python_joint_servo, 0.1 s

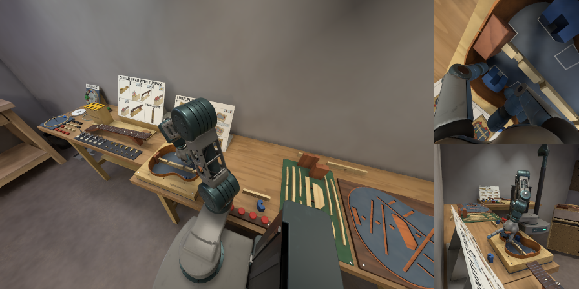R joints 91 -66 13 124 22 40 -38, 301 -387 41, -12 -26 -96, 99 -4 -11, 50, tips 0 -63 160, -24 0 99, 0 6 153, -126 0 136. Torso joints 576. Base. Head -69 43. Camera -29 86 694, 26 -68 -68, -94 -35 0
arm.servo_j([1.583, -1.156, 0.234, 2.166, 0.378, 0.706, -0.657])
arm.gripper.move(0.050)
arm.move_thumb(0.000, -0.063, 0.160)
arm.move_index(-0.024, 0.000, 0.099)
arm.move_middle(0.000, 0.006, 0.153)
arm.move_ring(-0.126, 0.000, 0.136)
torso.move(0.576)
base.move(0.000, 0.000, 0.000)
head.move(-1.210, 0.752)

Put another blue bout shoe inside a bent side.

arm.servo_j([1.591, -1.165, 0.213, 2.187, 0.384, 0.710, -0.665])
arm.gripper.move(0.066)
arm.move_thumb(0.000, -0.079, 0.158)
arm.move_index(-0.023, 0.000, 0.099)
head.move(-1.209, 0.752)
